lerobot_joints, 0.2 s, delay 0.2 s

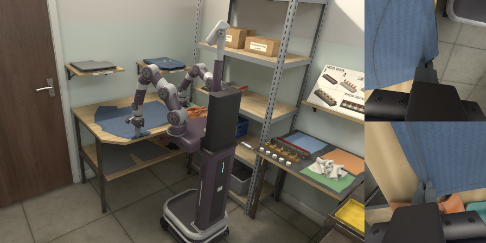R joints -1 32 25 88 0 36 -90, 480 -185 840, -1 0 -100, 100 1 -1, 5. L joints 20 30 9 124 1 17 -111, 362 300 835, 0 0 -100, -100 0 0, 3. Torso joints 647. Base. Camera -1097 1117 1744, 69 -58 -43, -62 -78 6
{"right_j1.pos": -0.5, "right_j2.pos": 31.8, "right_j3.pos": 24.8, "right_j4.pos": 87.8, "right_j5.pos": 0.1, "right_j6.pos": 36.4, "right_j7.pos": -90.2, "right_grip.pos": 5, "left_j1.pos": 20.3, "left_j2.pos": 30.1, "left_j3.pos": 9.2, "left_j4.pos": 123.7, "left_j5.pos": 0.6, "left_j6.pos": 16.7, "left_j7.pos": -110.8, "left_grip.pos": 3, "t1.pos": 647.2, "forward.pos": 0.0, "left.pos": 0.0, "turn_left.pos": 0.0}

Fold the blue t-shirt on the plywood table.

{"right_j1.pos": -0.6, "right_j2.pos": 28.8, "right_j3.pos": 26.4, "right_j4.pos": 91.4, "right_j5.pos": 0.1, "right_j6.pos": 34.0, "right_j7.pos": -90.1, "right_grip.pos": 7, "left_j1.pos": 21.5, "left_j2.pos": 28.0, "left_j3.pos": 10.4, "left_j4.pos": 126.9, "left_j5.pos": 0.8, "left_j6.pos": 14.5, "left_j7.pos": -112.2, "left_grip.pos": 2, "t1.pos": 647.2, "forward.pos": -0.1, "left.pos": 0.0, "turn_left.pos": 0.0}
